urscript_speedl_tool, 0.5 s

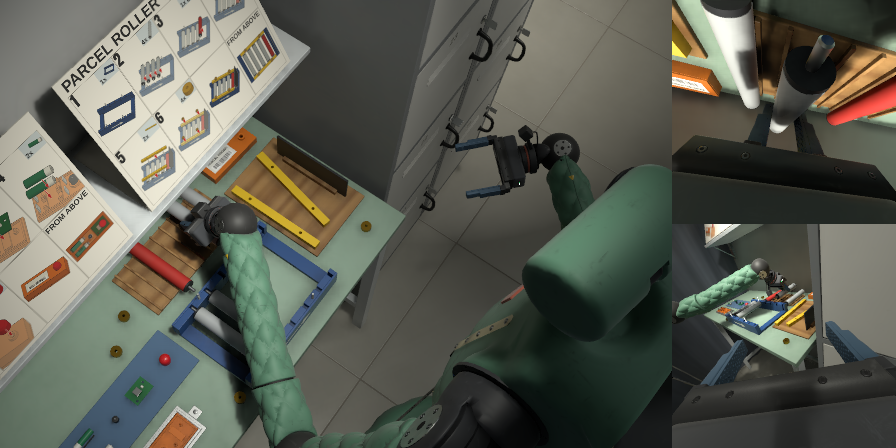R 370 1545 862, -97 19 -14, -14 2 99, 110. L -247 1671 787, -56 73 39, -57 0 -82, 31. Base. Camera 1742, 5 90 42, 100 -5 0

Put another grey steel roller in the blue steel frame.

speedl(in_tool([0.000, 0.000, 0.000, 0.00, 0.00, 0.00]), a=5) # right
rq_move(0) # right
speedl(in_tool([0.053, 0.041, -0.174, 0.00, 0.00, 0.00]), a=5) # left
rq_move(254) # left
set_base([0.000, 0.000, 0.000])
